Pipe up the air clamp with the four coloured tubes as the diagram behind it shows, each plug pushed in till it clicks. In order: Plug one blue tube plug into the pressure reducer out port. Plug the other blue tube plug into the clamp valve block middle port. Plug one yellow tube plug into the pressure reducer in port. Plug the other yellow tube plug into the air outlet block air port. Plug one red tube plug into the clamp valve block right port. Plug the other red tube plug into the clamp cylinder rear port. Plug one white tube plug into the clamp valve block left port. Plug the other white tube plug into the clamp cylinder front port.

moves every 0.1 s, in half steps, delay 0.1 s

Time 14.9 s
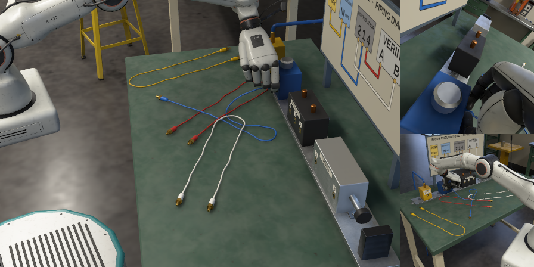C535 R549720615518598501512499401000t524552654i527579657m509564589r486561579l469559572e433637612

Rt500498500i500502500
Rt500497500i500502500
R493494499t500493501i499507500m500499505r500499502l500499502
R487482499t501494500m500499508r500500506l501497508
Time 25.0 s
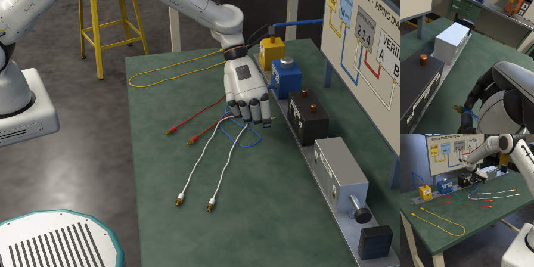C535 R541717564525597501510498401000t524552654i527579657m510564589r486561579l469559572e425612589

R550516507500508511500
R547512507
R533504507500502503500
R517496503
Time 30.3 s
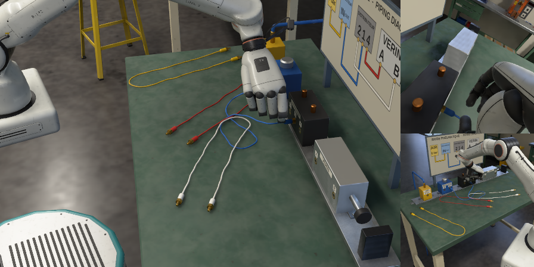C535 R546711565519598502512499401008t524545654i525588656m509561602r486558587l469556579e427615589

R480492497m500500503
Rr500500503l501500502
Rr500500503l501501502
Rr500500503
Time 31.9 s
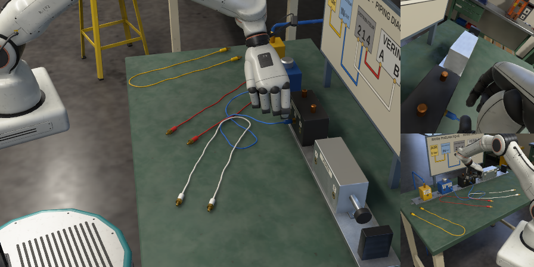C535 R552710566518598501512499401008t524545654i525588656m509561605r486557594l470555585e434613590

B506498500
B504499500
B502499500
hold
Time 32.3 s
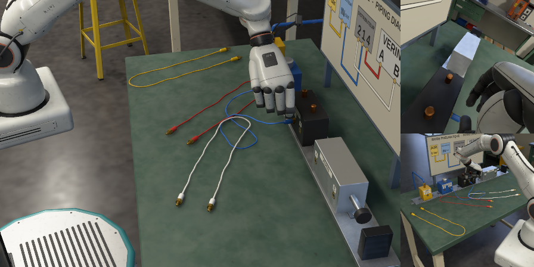C535 R554710566518598501512499401008t524545654i525588656m509561605r486557594l470555585e436613591

B501500500
B502500500
B503499500
B503499500
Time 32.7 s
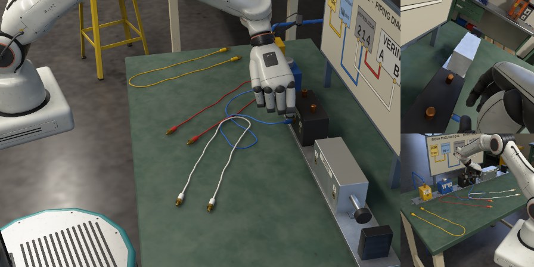C535 R554710566518598501512499401008t524545654i525588656m509561605r486557594l470555585e437613591

R497498500 B504499499
B505499499
B505499500
B504498500
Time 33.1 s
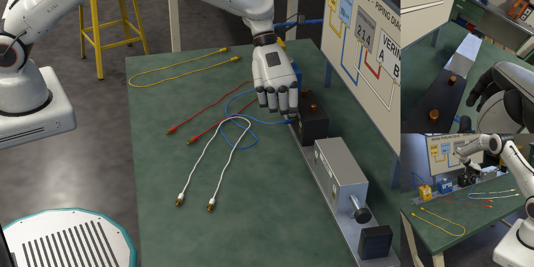C535 R556710567518598501512499401008t524545654i525588656m509561605r486557594l470555585e438613591

B504498500
B504499500
B504499500
hold
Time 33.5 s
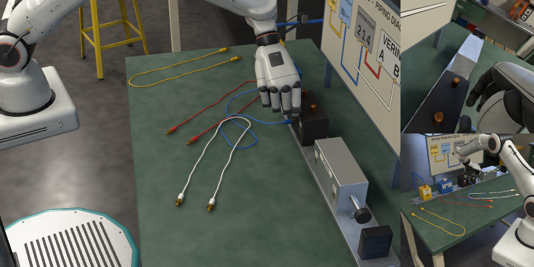C535 R558710567518598501512499401008t524545654i525588656m509561605r486557594l470555585e440613591

B502500500
hold
hold
hold
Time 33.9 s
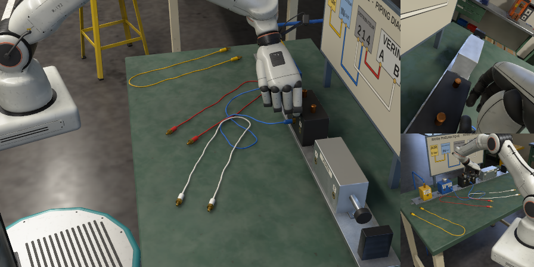C535 R558710567518598501512499401008t524546655i525588656m509561605r486557594l470555585e441613591

hold
hold
hold
hold
hold
Rt501500501
hold
hold
Rt501500500
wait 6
R487496499
R473494499
R451488505
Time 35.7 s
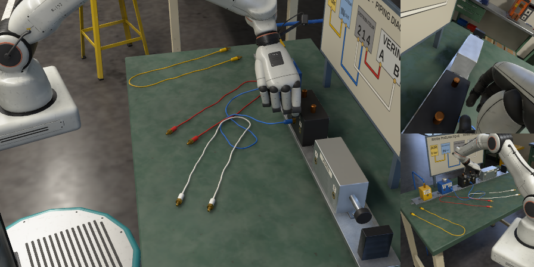C535 R556710567518598501512499401008t525546655i525588656m509561605r486557594l470555585e439610591

R431484516
R418478537
R411476556
R411476567
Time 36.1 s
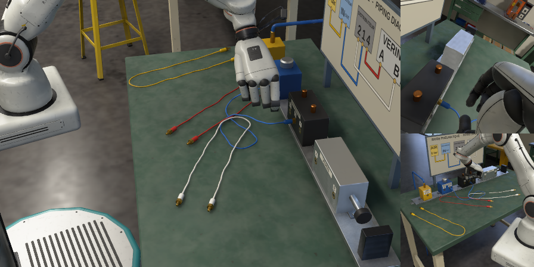C535 R540706574519598501512499401008t525546655i525588656m509561605r486557594l470555585e427597594

R411478570
R414478570
R416478568
R424480560
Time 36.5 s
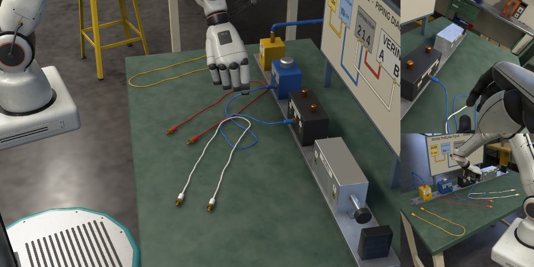C535 R521701589520598501512499401008t525546655i525588656m509561605r486557594l470555585e413588598

R435484551
R456488536
R473492521
R489496509
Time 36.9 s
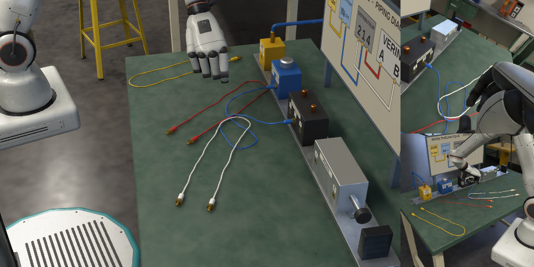C535 R511699597519598501512499401008t525546655i525588656m509561605r486557594l470555585e406584600

hold
hold
hold
B504499500
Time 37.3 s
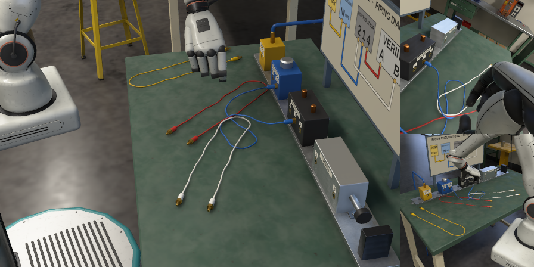C535 R511699598518598501512499401008t525546655i525588656m509561605r486557594l470555585e406584600

B515496500
R500500500 B527492500
B532491500
B524493500
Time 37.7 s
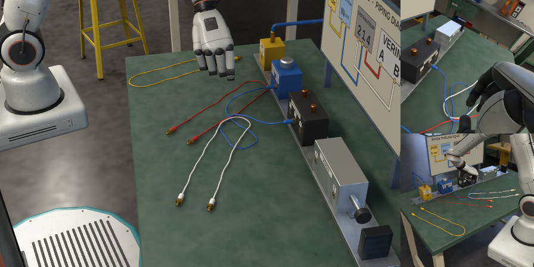C535 R521699599518598501512499401008t525546655i525588656m509561605r486557594l470555585e416584601

hold
hold
hold
hold
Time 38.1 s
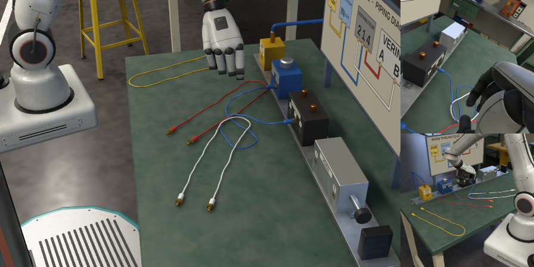C535 R523698599518598501512499401008t525546655i525588656m509561605r486557594l470555585e418584602

hold
hold
hold
R497502511500498500500
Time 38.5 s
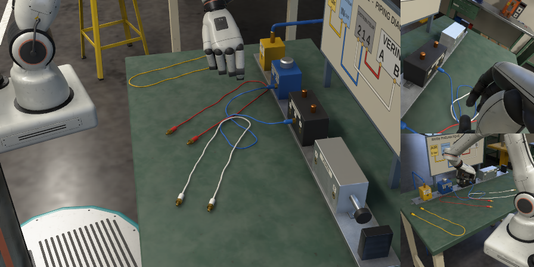C535 R523699600518598501512499401008t525546655i525588656m509561605r486557594l470555585e418584602

R496506530500496500500
R493514558500492500500
R493518583501490499500
R492520605501486499500
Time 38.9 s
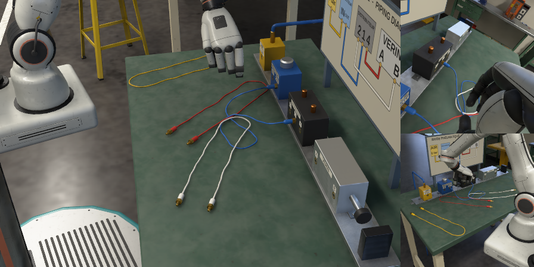C535 R522702612518598502517499401008t525546655i525588656m509561605r486557594l470555585e419586606

R491520615501484499500
R488518620501484499500
R489516622501484499500
R491518620501482499500
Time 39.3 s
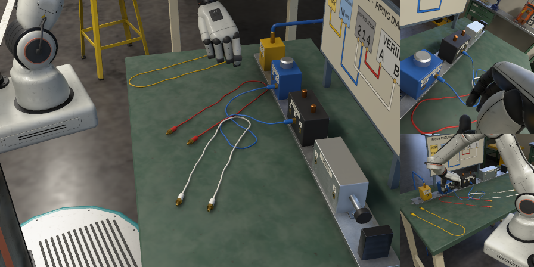C535 R520706638519598504528498404008t525546655i525588656m509561605r486557594l470555585e421590617

R491522617504484499500
R491528617504484499500
R492534616504484499500
R493538603504484499500
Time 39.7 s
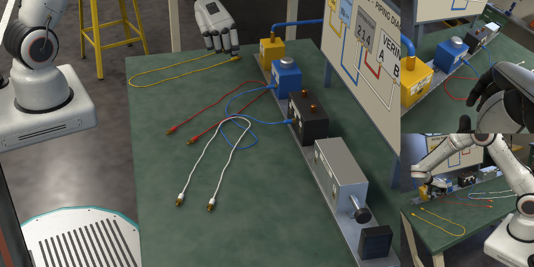C535 R518713665519598506539498408008t525546655i525588656m509561605r486557594l470555585e424597629

R495538585504486499500
R495530559503490500500
R497518534503494500500
R500506514
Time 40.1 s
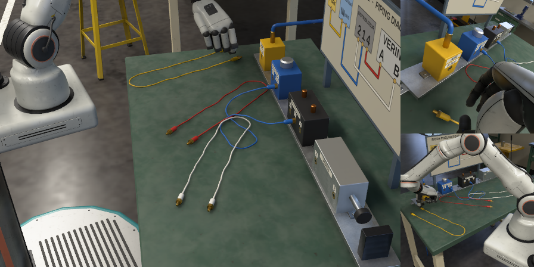C535 R517720679519598508546499411008t525546655i525588656m509561605r486557594l470555585e425603636

hold
R500498497
hold
hold
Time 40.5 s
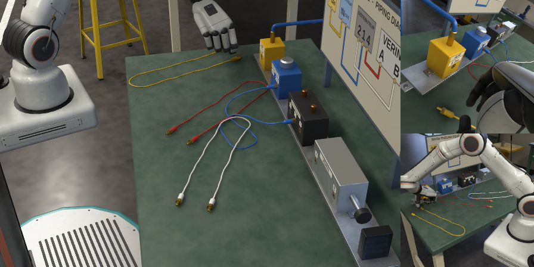C535 R517720680519598509546500411008t525546655i525588656m509561605r486557594l470555585e425603636

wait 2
R500498494
hold
R500496497
hold
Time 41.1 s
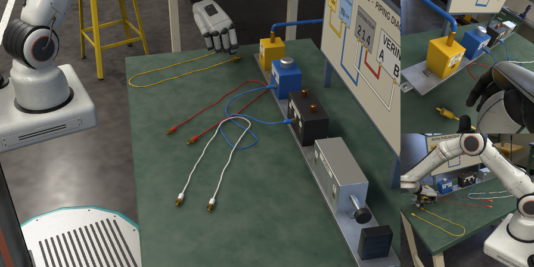C535 R517720679519598509546500411008t525546655i525588656m509561605r486557594l470555585e425603636

hold
R507508501
R517520506
R528538511500498500500
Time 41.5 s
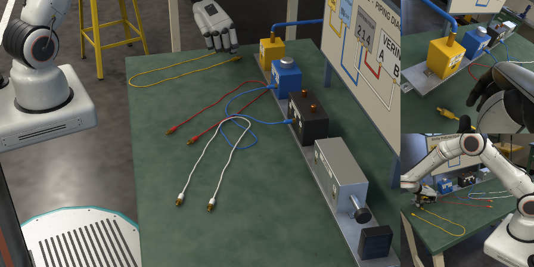C535 R518721680519598509546500411008t525546655i525588656m509561605r486557594l470555585e427605637

R531548514
R523544508501498499500
R510530501
R501514499
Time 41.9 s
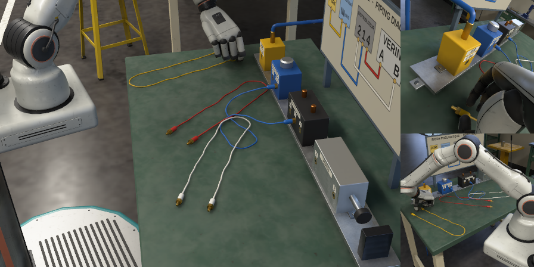C535 R524731683518598509547500412008t525546655i525588656m509561605r486557594l470555585e432613641

hold
Rt499500500
hold
Rt499502500i500497500
Rt499504500i500495500
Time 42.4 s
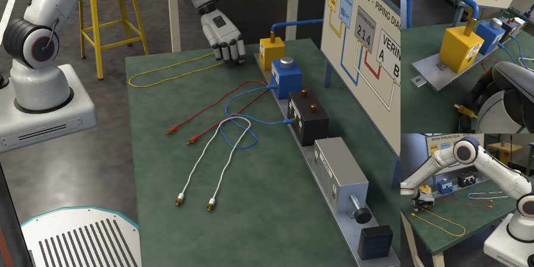C535 R524732683519598510547500412007t524547654i525588657m509561605r486557594l470555585e432613641

Rt500504500
Rt500503500i500495500
R500500497t500503500i500495500
Ri501495500
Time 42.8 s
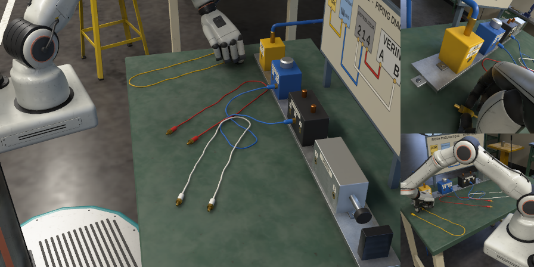C535 R524732683519598510547500412000t524551654i526582657m509561605r486557594l470555585e432613641

R500502497t500499500i500499500
Rt501501499i501498499m500501499r500500498l500500499
R499500499t501503498i501496497m500500496r500500496l501500496
R499500499t501505498i501495497m500500495r500500496
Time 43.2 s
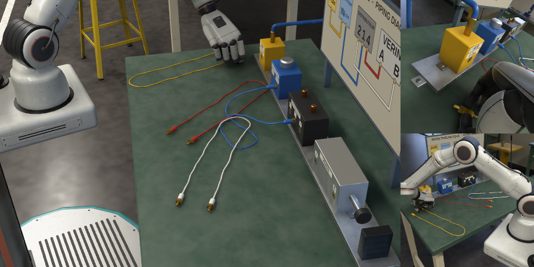C535 R524732683519598510547500412000t524551654i526580656m509562603r486557592l470555583e432613641

Ri500496498m500500495r500500496l501501496
Ri500495498m500500495r500500496l501501496
Rm500500496r500500496
Rt501505498m500500496r500501496l500501497
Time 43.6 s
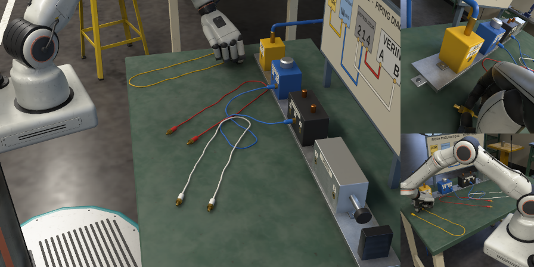C535 R524732683519598510547500412000t525551654i526580656m509562596r486557586l471556578e432613641

Rm500500496r499501496l500501497
R500496497t501506498i501494498m500500496r499501496l500501497
R500486497t501508497i501492497m500501496l500501497
R499470496t501509496r500502498l500501498
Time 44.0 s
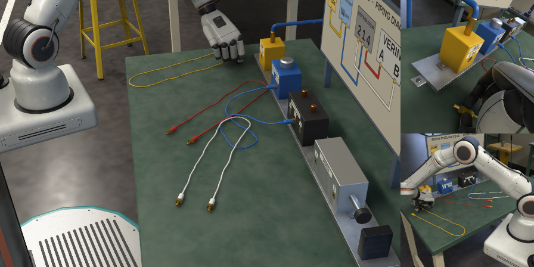C535 R524731683519598510547500412000t525552654i526579656m509562591r486558582l470558574e432613641

R500442489500502500500t501510496i502491496m500502498r500502498l500501498
R503418477499504499500l500501499
R504402462497508497500r499502499
R503400446496510496500r499502499
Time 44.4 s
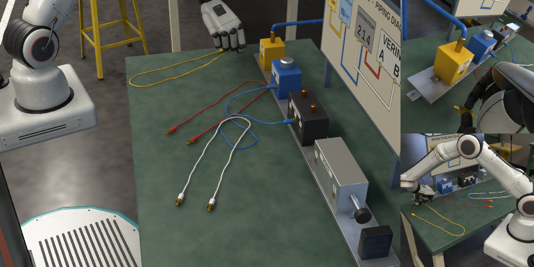C535 R525715678520598508545498411000t524552654i527579657m509564589r486560580l469559572e428605636

R505414424493514496500
R508442404491518494500
R511476390489522494500
R509504385489524494500
